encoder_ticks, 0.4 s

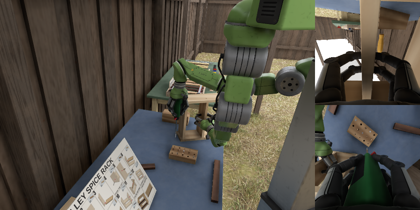R joints -43 40 19 45 134 129 85, 506 199 250, 0 2 -100, -2 100 2, 18, tips 20 -16 145, 18 18 145, -18 18 146, -18 -18 145. L joints -34 0 36 13 21 57 -132, 607 -22 139, 99 -13 1, 13 99 0, 9, tips 18 12 130, 18 -13 130, -18 -13 130, -18 13 130. Torso joints 844. Base. Camera -431 646 790, 85 -30 -43, -32 -95 3
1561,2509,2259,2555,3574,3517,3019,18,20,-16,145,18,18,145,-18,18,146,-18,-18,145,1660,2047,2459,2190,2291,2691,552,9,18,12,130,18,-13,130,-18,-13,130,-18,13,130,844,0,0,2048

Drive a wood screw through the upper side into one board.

1596,2721,2165,2429,3584,3535,3209,3,18,12,130,19,-24,117,-18,-24,120,-18,23,120,1660,2043,2466,2190,2295,2684,552,0,18,-9,113,18,19,95,-18,21,102,-18,-19,107,844,0,0,2048
